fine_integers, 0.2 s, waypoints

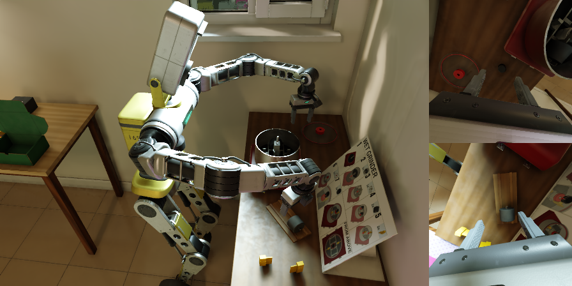R 505 -143 141, -11 14 -98, 66 75 3, 75. L 515 300 187, -2 -2 -100, -93 -36 3, 62. Base. Camera 448 -844 1012, -21 73 -65, 97 23 -6
50479,-14283,14111,-10557,-27863,-1395,7461,51548,29965,18667,25656,-17584,-86,6204,0,0,0

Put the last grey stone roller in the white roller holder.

53107,-14616,10608,-12090,-27074,-1315,7461,51649,33390,16067,26403,-16936,46,6204,-1,1,1
